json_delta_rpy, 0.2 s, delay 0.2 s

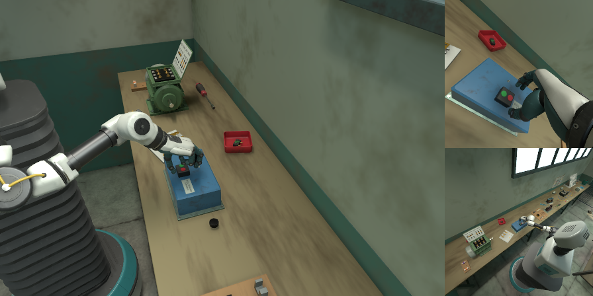R 420 -410 120, 8 -2 -100, 97 -24 8, 54, tips 15 12 125, 23 81 126, 6 81 126, -10 40 62, -22 40 56. Base. Camera 79 -1080 747, 47 65 -60, 80 -59 -1

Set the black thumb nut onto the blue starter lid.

{"arm": {"position": {"x": -2.7, "y": -47.5, "z": -1.4}, "rotation": {"roll": -0.1, "pitch": 1.0, "yaw": 4.9}, "grip": 0.54, "thumb": {"thumb_x": 0.0, "thumb_y": 1.2, "thumb_z": 0.0}, "ring": {"ring_x": 0.0, "ring_y": -0.1, "ring_z": 1.4}}}
